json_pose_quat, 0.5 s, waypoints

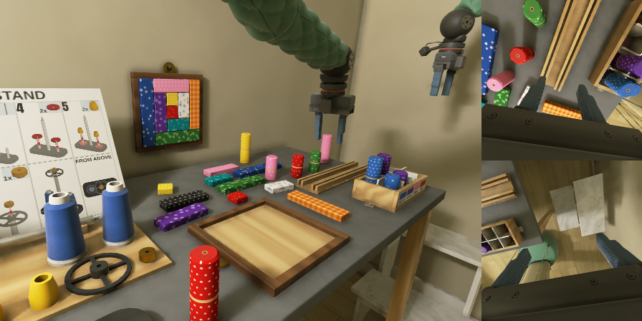R 546 -456 288, 0 0 -100, 0 -100 0, 110. L 675 -27 153, 1 -11 -99, -98 -19 1, 53. Base. Camera 232 692 317, 72 -63 -29, -65 -76 5
{"right": {"position": [0.546, -0.456, 0.288], "rotation": [0.001, -1.000, 0.000, 0.001], "gripper": 0.110}, "left": {"position": [0.675, -0.027, 0.153], "rotation": [0.037, 0.770, -0.636, 0.039], "gripper": 0.053}, "base": [0.000, 0.000, 0.000]}

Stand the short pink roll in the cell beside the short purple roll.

{"right": {"position": [0.546, -0.456, 0.287], "rotation": [0.001, -1.000, 0.000, 0.000]}, "left": {"position": [0.809, 0.058, 0.119], "rotation": [0.000, 0.770, -0.638, 0.001]}}
